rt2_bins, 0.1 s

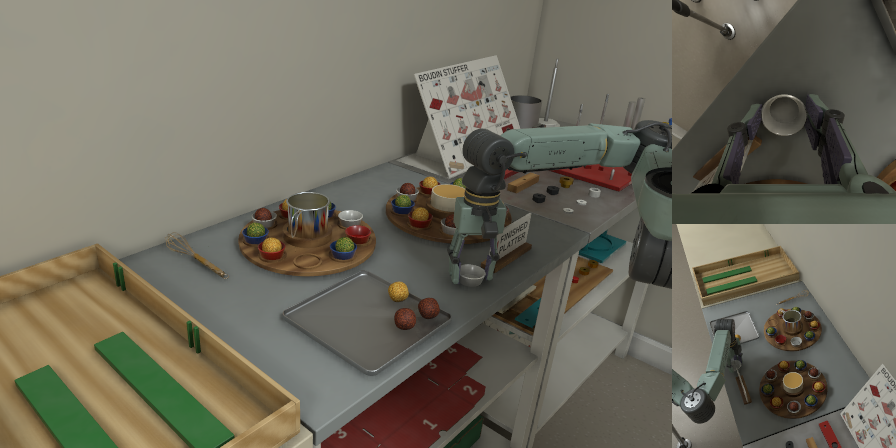R 557 -7 846, -1 0 -100, 68 73 -1, 55. Base. Camera 44 891 1445, 63 -63 -45, -70 -71 2

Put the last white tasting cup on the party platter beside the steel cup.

0 128 128 128 128 128 128 146 128 128 128
